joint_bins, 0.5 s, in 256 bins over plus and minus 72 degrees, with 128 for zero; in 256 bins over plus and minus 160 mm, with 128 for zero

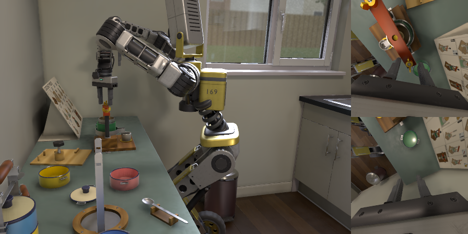R joints 128 39 -103 81 -63 105 -54, 459 -220 343, 0 0 -100, 99 13 0, 36. L joints 126 13 -120 95 -55 69 138, 421 30 184, 0 0 -100, 95 -31 0, 45. Torso joints 240. Base. Camera -85 1312 465, 13 -96 -25, -99 -14 3

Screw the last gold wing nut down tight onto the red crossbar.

128 128 128 128 128 128 128 83 142 118 109 128 149 115 183 104 128 128 128 128
